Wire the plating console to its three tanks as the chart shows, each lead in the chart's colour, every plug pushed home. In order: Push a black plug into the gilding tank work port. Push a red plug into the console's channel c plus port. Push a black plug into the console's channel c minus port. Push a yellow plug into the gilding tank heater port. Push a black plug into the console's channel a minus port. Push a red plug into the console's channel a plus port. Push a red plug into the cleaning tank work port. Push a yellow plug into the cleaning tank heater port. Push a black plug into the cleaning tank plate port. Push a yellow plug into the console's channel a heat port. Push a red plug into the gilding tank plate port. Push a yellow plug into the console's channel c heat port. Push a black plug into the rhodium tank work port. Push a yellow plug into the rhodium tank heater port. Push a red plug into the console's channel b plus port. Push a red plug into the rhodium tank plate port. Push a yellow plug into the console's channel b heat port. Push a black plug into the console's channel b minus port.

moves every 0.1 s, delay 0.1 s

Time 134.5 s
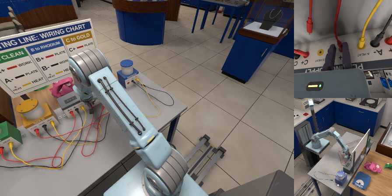C546 R403667392478595523425499434018e454560341

R503494497499500499500
R507488493499501499500
R516483491499502499500
R522481492499504499504
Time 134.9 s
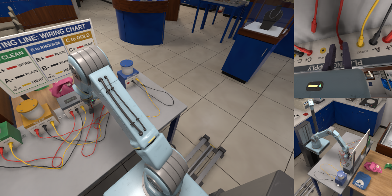C546 R406664390479595522425499434018e455557340

R519487497500509500500
R512495501500513500500
R509499502499516499500
R509499503499517499500
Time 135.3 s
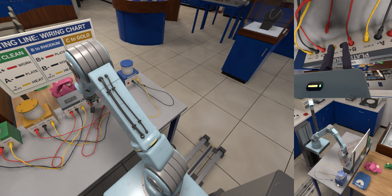C546 R414659389485596524413499450022e457551334

R508500503499516499500
R507501503500516499500
R507502503500516500500
R507503503499516500500
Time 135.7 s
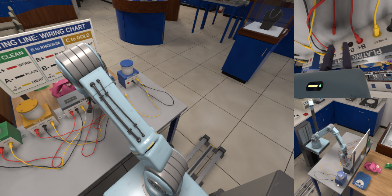C546 R417660390492596527404499473022e453552330

R506505504499516499500
R505507504500516499500
R503510503500516499500
R501511504499514500500
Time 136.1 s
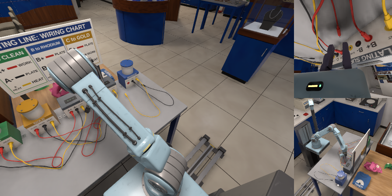C546 R419662392499596527400500495022e449555328

R499512503500509500500
R500510502500504500500
R500506501
R500502501
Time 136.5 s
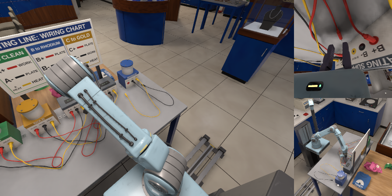C546 R419667393502596526400500507022e444560328

hold
hold
R500507502
R501514504
R502518505
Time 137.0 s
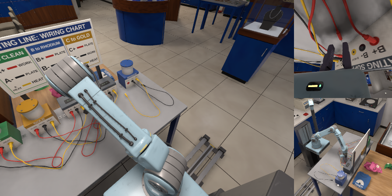C546 R419668393502596526400500506022e444561329

R502518505
R501516504
R501514504
R501509503
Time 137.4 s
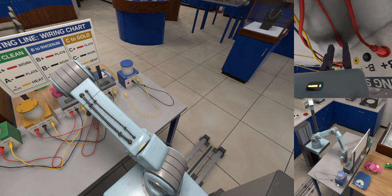C546 R420676396502596526400500506022e442567334

R501506502
R500503501
hold
hold
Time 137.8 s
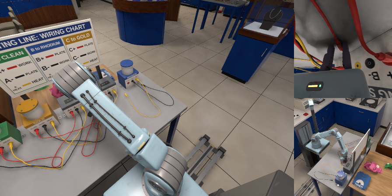C546 R420679396502596526400500506022e441568335

R500500500499500500478
hold
hold
hold
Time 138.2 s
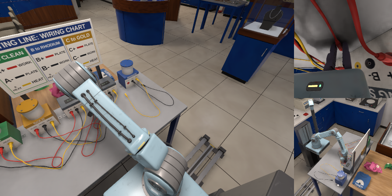C546 R420679396502597526400500506011e442568335

hold
hold
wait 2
R500491496
R501481492
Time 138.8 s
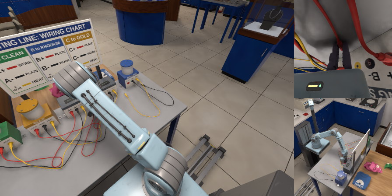C546 R420679396502597526400500506010e442568335

R504468493500497500500
R509460499500494500500
R520466510500489500500
R530481519500484499500
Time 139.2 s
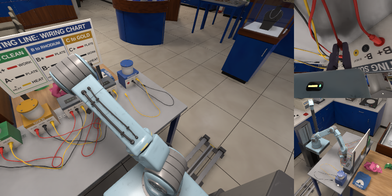C546 R423664395500597526400500499010e451555332

R532492524500482500500
R532497523500482501500
R531499522500482500500
R530500523500482500500
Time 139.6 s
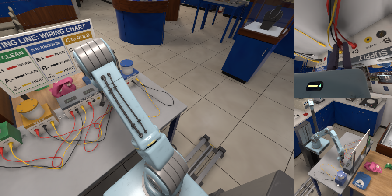C546 R437660405493597525404500472010e467551344

R530500523500482501500
R532500524500482501500
R534500525500483500500
R536500528500484500500
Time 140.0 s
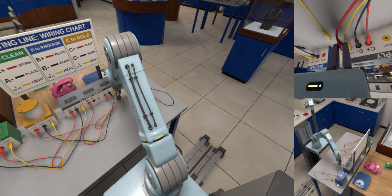C546 R450660415485596522415499447010e485552356

R538500531500488500500
R539502532500493500500
R532508531500496500500
R522514529
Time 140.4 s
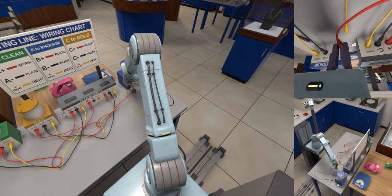C546 R466661430482596519425499434010e500558366

R506516523
R495515518
R490509513
R492503509
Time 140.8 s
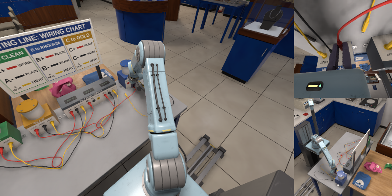C546 R468667439482597519425499433010e500567372

R496500505
R498500501
hold
hold
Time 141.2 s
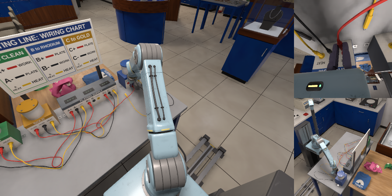C546 R466668441482596519425499434010e499568372

hold
R498500501
R496499501
R496499502
R497500504
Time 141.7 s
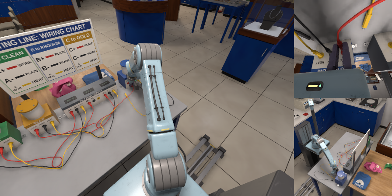C546 R465667441482596519425499434010e498568372

R497500504
R497500504
R497500504
R497501504
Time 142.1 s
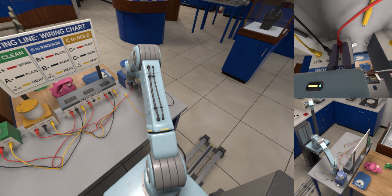C546 R463667443482596519425499434010e497570373

R496500504
R496500504
R495500505
R495500505
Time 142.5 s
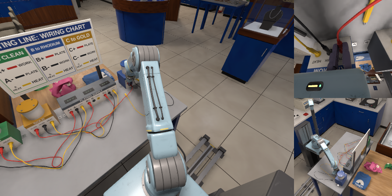C546 R462667444482597519425499434010e496571374

R495500506
R494500507
R494500507
hold
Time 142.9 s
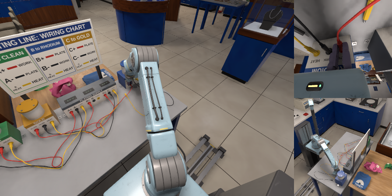C546 R461667445483597518425499434010e495572374

hold
R498500502
R500500501501500501510
R500500500501500501508
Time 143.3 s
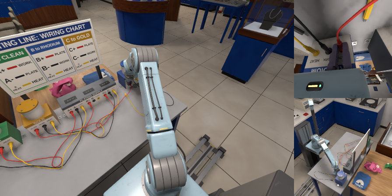C546 R461668445482597519425499434010e495572374

hold
R500500500500500500500
R501499499
R503493496
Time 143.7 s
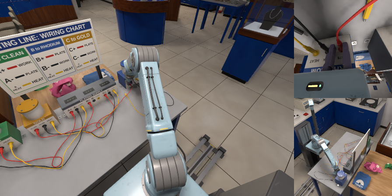C546 R461667445482597519425499434018e496572374

R504487490499500499500
R502482477499501499500
R497482465500503500504
R490488458500507500500
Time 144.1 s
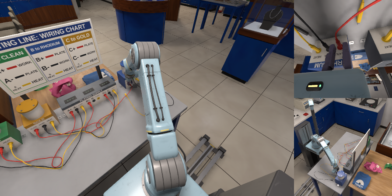C546 R462662438483597518424499435019e496565370

R485500459500510500500
R486514472500509500500
R491522485501507500500
R495521495500504500500
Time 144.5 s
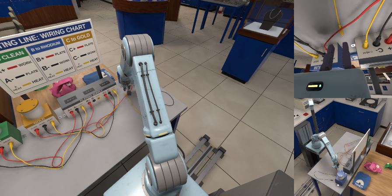C546 R458663423485597521416499445022e490556361

R497515499
R499507501
R499502501
hold
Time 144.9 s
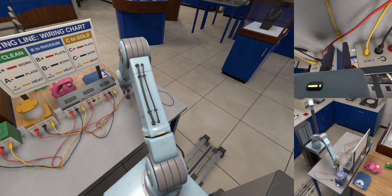C546 R456669423486597522415499447022e487559363

hold
R497501508500500500495
R494503514
R494511514501499500500
R496517509
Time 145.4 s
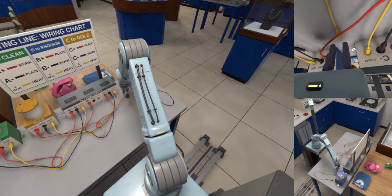C546 R455670426486597521415499447017e486561364

R500518502
R503515496
R503510495
R502507496
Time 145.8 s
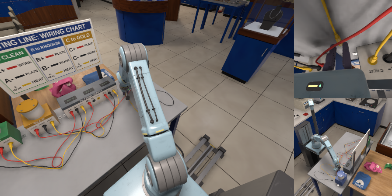C546 R455677427486596522416500446017e485567368

R501504498
hold
hold
R500500500500500500482
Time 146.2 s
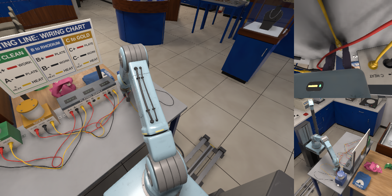C546 R455679426485596522416500446017e485567368

hold
hold
hold
hold
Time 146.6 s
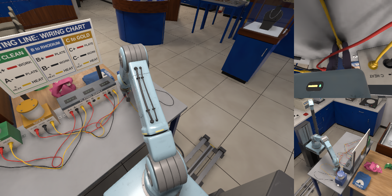C546 R455679426485596522416500446010e485567368

hold
R502493497
R503484494
R501472491
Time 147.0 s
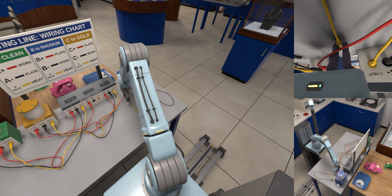C546 R456675425485596523416500446010e486564366

R497465489500499500500
R488466483500497500500
R477474476499495500500
R469485471499494500500
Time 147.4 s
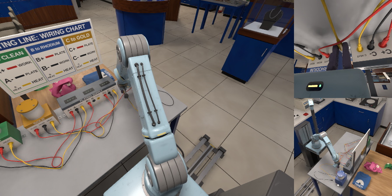C546 R451662417484596522418500443010e485553357

R465495469500493500500
R464499469500493500500
R464500469500494501500
R464501470499496501500
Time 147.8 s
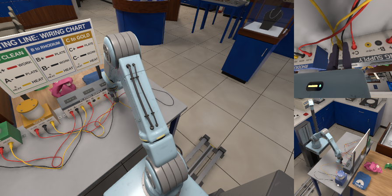C546 R438660405482596520423500436010e479551352

R464504474
R470511486
R476516498
R482515507500500500500
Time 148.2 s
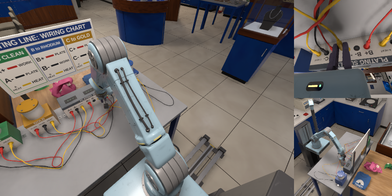C546 R422665396482596519425499434010e466554347

R486511511
R491505511
R493502508
R496500504
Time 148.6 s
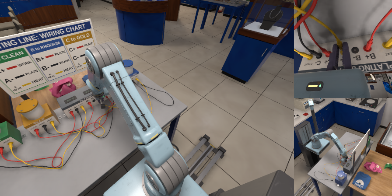C546 R418668400482596519425499434010e463559349

hold
hold
hold
R500500501
R499500502
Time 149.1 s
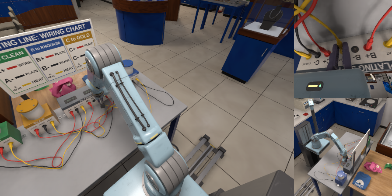C546 R417668401481596519425499434010e463559350

R498500504
R496500504
R496500504
R496500505501500500500
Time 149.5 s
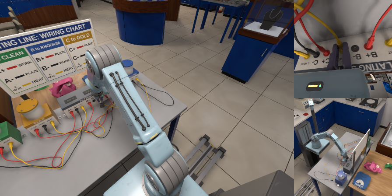C546 R416668402482597519425499434010e462561350

R496500506
R495500507
R494500507
R493500509
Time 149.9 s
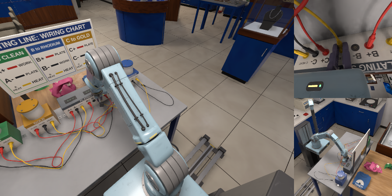C546 R415668404482597519425499434010e461562351

R495500507
hold
hold
R498500503
R500500501502499501510
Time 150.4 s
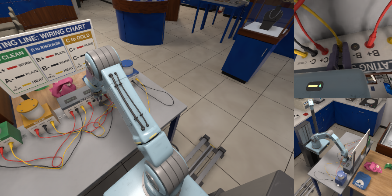C546 R414668404482597518425499434010e461562351

R500500500501500501508
hold
hold
R501499499
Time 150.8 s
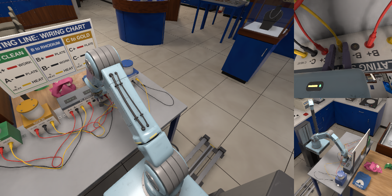C546 R415668404481596519425499434018e462562351

R504493496500500499500
R509486494499500499500
R521482499499499499500
R533483508500498500503
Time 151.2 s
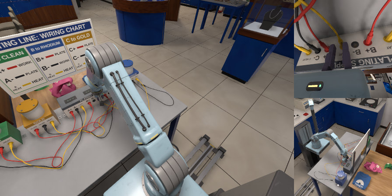C546 R419663403483597518425499433018e466557349

R540489518500497500500
R541495524500495500500
R541499527500494500500
R542499527500494500500
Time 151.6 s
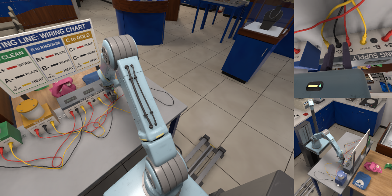C546 R437660412481597518430499428021e480554356

R542499527500493500500
R542499528500493500500
R541499527500493500500
R542499528500492500500
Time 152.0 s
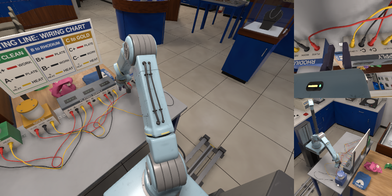C546 R455659425479597516438499421021e496557364

R542499527500493500500
R541498527500493501500
R541499527500493501500
R542500527500494500500
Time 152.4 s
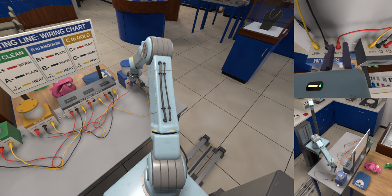C546 R473658438477596513448499415021e511562370

R540500526501495500500
R538502526501496500500
R531511523
R518518517500499500500
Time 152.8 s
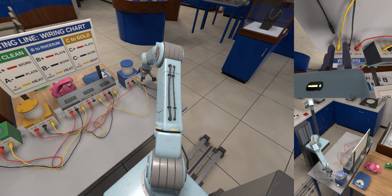C546 R489660449476596512453500412021e520571375

R507518510
R501513505
R499507502
hold
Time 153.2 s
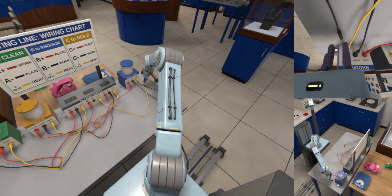C546 R491666452476596512454500411021e521576378

hold
hold
hold
R498507501500501500500
R496514502
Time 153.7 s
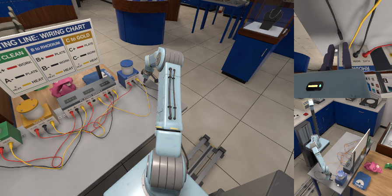C546 R490667452476596513453500412021e521577379

R495519503499501500500
R495519503499502500500
R495517503
R496514502
